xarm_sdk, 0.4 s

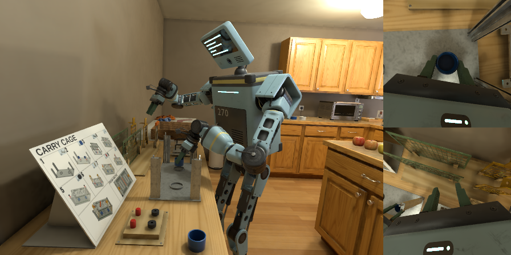R 433 -355 1123, 50 -1 -87, 0 -100 1, 40. L 384 -25 913, 33 -35 -88, -73 -69 0, 49. Base. Camera 872 890 1270, -51 -84 -17, -86 51 5
right.set_servo_cartesian([432.8, -355.1, 1123.0, 179.1, -29.9, 0.6])
right.set_gripper_position(307)
left.set_servo_cartesian([384.0, -24.9, 913.1, -180.0, -28.9, -46.7])
left.set_gripper_position(377)
base.move(0.0, 0.0, 0.0)

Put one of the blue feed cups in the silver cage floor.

right.set_servo_cartesian([432.8, -355.0, 1122.9, 179.1, -29.9, 0.6])
left.set_servo_cartesian([383.8, -24.4, 910.4, -180.1, -29.0, -46.6])
left.set_gripper_position(336)
base.move(0.0, 0.1, 0.0)
